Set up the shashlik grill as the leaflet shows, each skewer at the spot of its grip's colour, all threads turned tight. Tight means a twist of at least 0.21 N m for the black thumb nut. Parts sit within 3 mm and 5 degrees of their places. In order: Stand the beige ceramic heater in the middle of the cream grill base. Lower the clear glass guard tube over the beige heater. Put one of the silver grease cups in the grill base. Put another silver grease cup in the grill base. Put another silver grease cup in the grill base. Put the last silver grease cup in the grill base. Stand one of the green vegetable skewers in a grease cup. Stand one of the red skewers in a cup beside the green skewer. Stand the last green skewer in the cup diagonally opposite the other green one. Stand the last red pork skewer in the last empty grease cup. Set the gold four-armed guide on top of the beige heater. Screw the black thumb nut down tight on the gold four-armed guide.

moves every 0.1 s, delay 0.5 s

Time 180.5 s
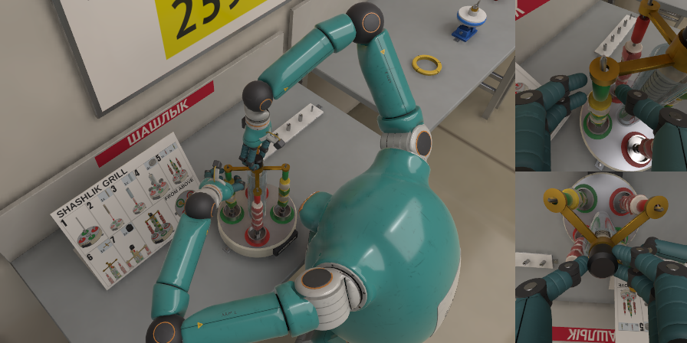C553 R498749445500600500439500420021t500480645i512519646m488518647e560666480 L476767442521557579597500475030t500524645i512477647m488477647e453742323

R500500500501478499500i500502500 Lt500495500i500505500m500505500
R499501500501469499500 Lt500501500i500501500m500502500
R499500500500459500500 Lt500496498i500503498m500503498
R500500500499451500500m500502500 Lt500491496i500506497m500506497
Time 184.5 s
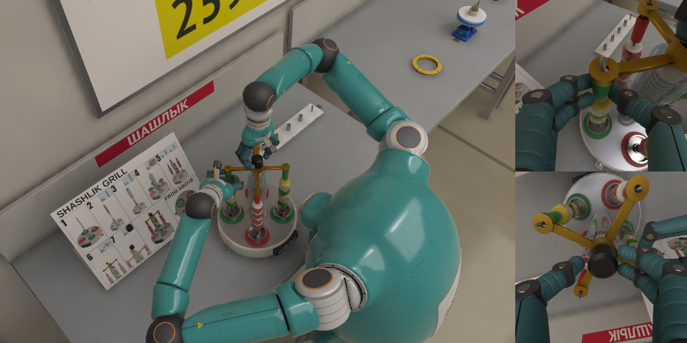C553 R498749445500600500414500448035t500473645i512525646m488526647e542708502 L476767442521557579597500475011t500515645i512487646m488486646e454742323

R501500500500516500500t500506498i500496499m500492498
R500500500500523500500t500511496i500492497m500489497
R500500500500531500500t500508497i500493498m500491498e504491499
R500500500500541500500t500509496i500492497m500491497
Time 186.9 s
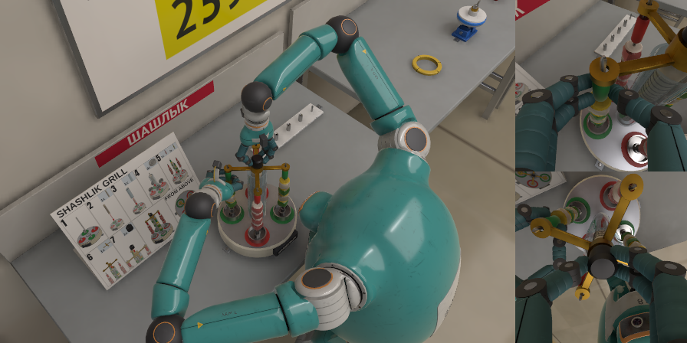C553 R497749445500600500596500529021t500481645i512518646m488519646e551684496 L476767442521557579597500475011t500515645i512487646m488486646e454742322

R502500499500552501500e507484489
R502500499500553501500
R502500499500553500500
R501500499500553500500
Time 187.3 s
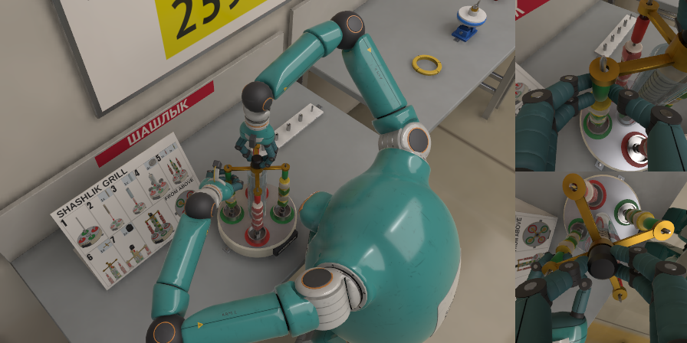C553 R498749445500600500588500453021t500481645i512518646m488519646e554679492 L476767442521557579597500475011t500515645i512487646m488486646e454742322

R501500499500553500500e505485484
R501500499500552500500
R501500499500549500500
R501499499500531500500
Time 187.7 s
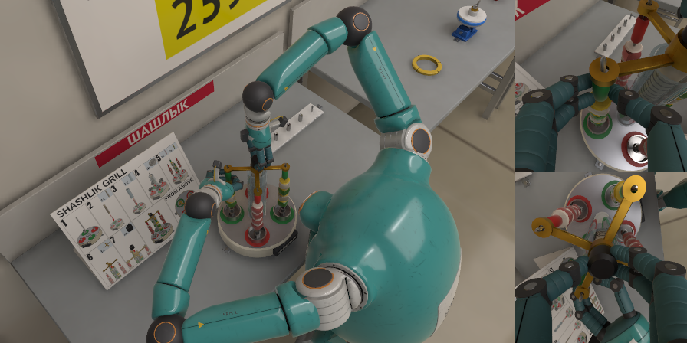C553 R498749445500600500531500405021t500481645i512518646m488519646e557673488 L476767442521557579597500475011t500515645i512487646m488486646e454741322

hold
hold
hold
R501500500501498500500t500510497i500493498m500493498
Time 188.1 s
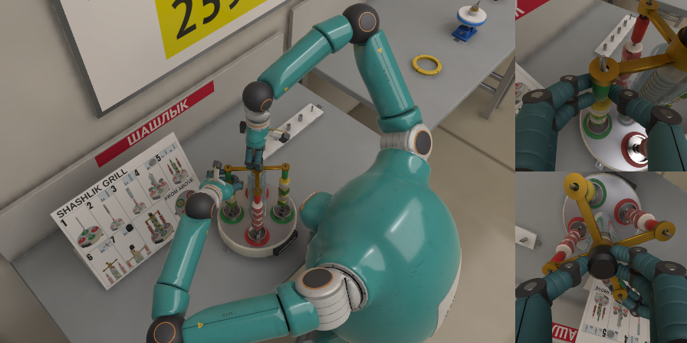C553 R498749445500600500455500411020t500481645i512518646m488520646e559667482 L476767442521557579597500475011t500515645i512487646m488486646e454742322

R501500500500496500500t500501500i500499500m500499500
R501500500500495500500t500498500i500501500m500501500
R501500500500493500500t500497500i500503500m500502500 Li500508497
R501500500500490500500t500497500i500504500m500504500
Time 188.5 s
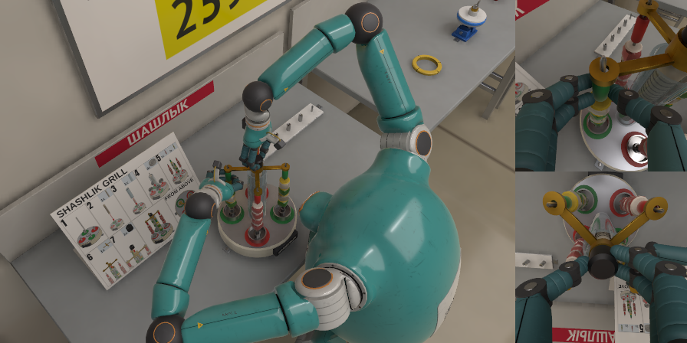C553 R498749445500600499440500420020t500481645i512518646m488520646e559666481 L476767442521557579597500475011t500515645i512487646m488486646e454742322

R500500500500486500500t500497500
R499500500500478500500m500502500
R499500501500470500500t500498500i500502500
R499500501500460500500i500502500
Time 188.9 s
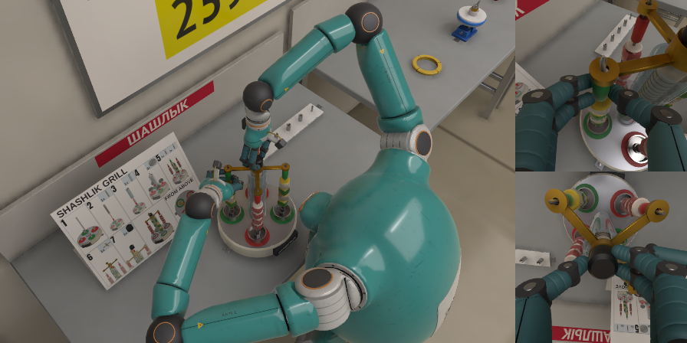C553 R498749445500600500446500416025t500478645i512520646m488522647e559667481 L476767442521557579597500475011t500515645i512487646m488486646e454742322

R500500500500452499500t500498500i500502500e495510509
R499500500500448499500
R499500500500448500500i500501500
R499500500500448500500
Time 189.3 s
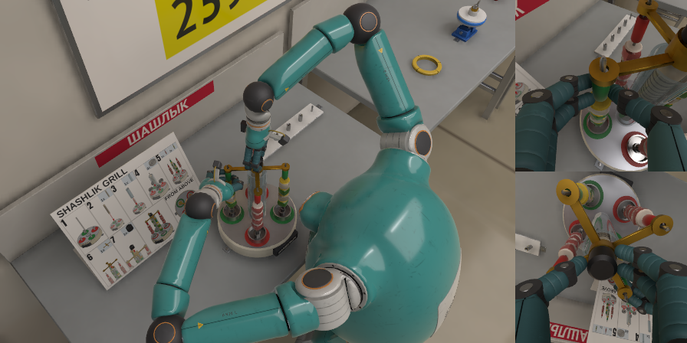C553 R498749445500600500474500403031t500475645i512523647m488525647e558670485 L476767442521557579597500475011t500515645i512487646m488486646e454742322

R500500499500447500500
R500500499500448500500
R500500499500448500500e495511507
R500500500501447500500
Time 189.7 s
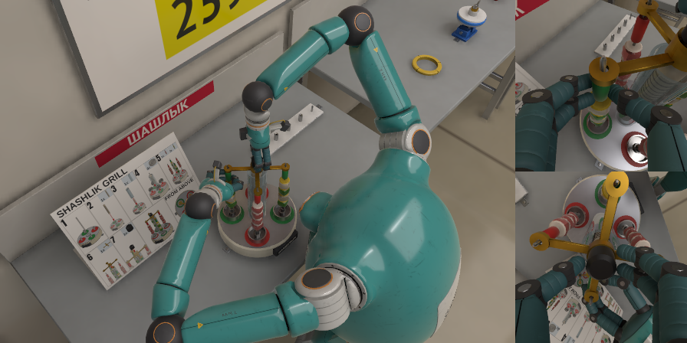C553 R498749445500600500546499411034t500474645i512525647m488525647e556675489 L476767442521557579597500475011t500515645i512487646m488486646e453742322

R500500500501447500500
R500500500500447499500
R500500499500448499500
R500500499500447500500e495512505
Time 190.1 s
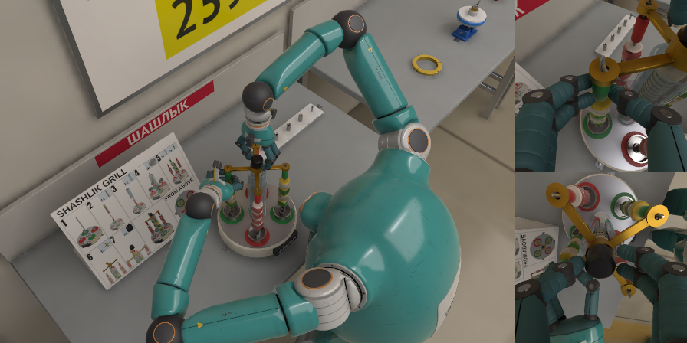C553 R498749444500600500595500470034t500474645i512525647m488525647e553681494 L476767442521557579597500475011t500515645i512487646m488486646e453742323

R500500499500447500500
R500500499500448500500
R500502500500447499500e495512505
R501500500500447499500
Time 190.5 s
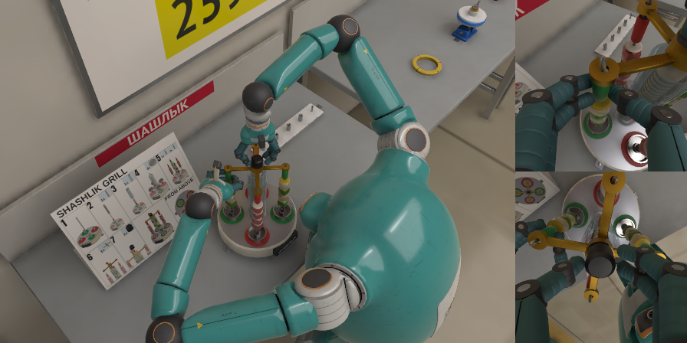C553 R498749444500600500589500545034t500474645i512525647m488525647e550687497 L476767442521557579597500475011t500515645i512487646m488486646e453742323

R501499500500447500500
R501500500500447500500
R500500500501447500500e495511503
R500500501501447500500
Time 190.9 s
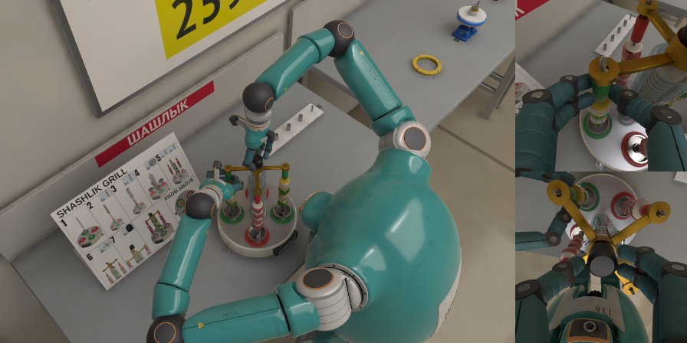C553 R498749444500600500531500595034t500474645i512525647m488525647e548692499 L476767442521557579597500475011t500515645i512487646m488486646e454742322

R500500501500447499500
R500500500500447499500e496511502
R500500500500447500500
R501500500500447500500
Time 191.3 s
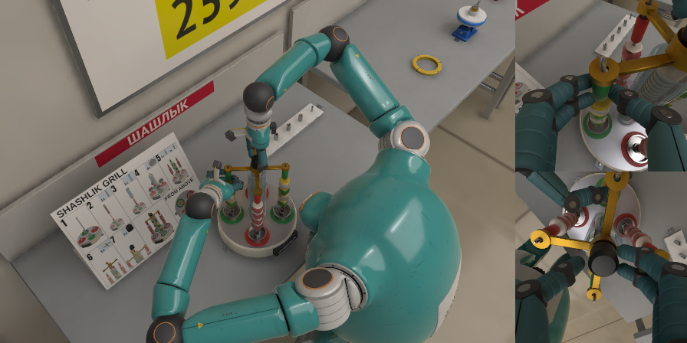C553 R498749444500600500455500589034t500474645i512525647m488525647e546697501 L476767442521557579597500475011t500515645i512487646m488486646e454742322

R500501501501448499500
R499500501501448500500e495509501
R500500500500450500500
R501500500500469500500
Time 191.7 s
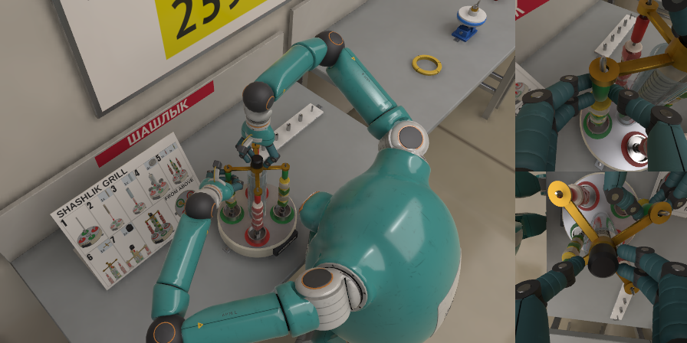C553 R498749444500600500405500531034t500474645i512525647m488525647e544702502 L476767442521557579597500475011t500515645i512487646m488486646e454741322

R500499500500488500500
hold
hold
R500501500500502500500t500504500i500496500m500496500
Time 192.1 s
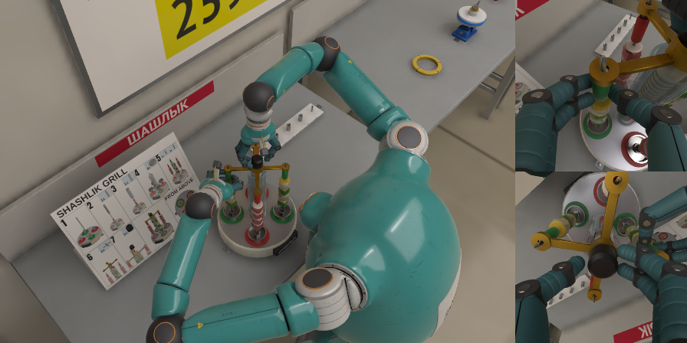C553 R498749445500600500409500458034t500474645i512525647m488525647e542707503 L476767442521557579597500475011t500515645i512487646m488486646e453742323

R500501500500504500500i500495500m500495500
R500500500500506500500t500504500i500495500m500495500
R500499500500508500500t500504500i500495500m500495500
R500500500500511500500t500504500i500495500m500500499
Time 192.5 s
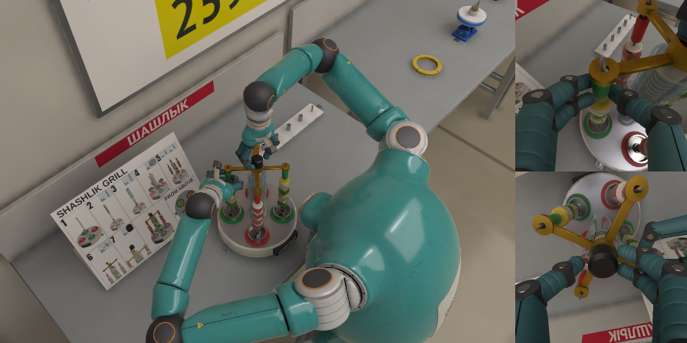C553 R498749444500600500414500448034t500474645i512525647m488525647e542708503 L476767442521557579597500475011t500515645i512487646m488486646e453742322

R500500500500516500500t500504500i500495500m500500499
R501500500500523500500t500506498i500495498m500493498
R500500500500531500500t500512495i500492496m500487496e504491499
R500500501500541500500t500514494i500489495m500484495
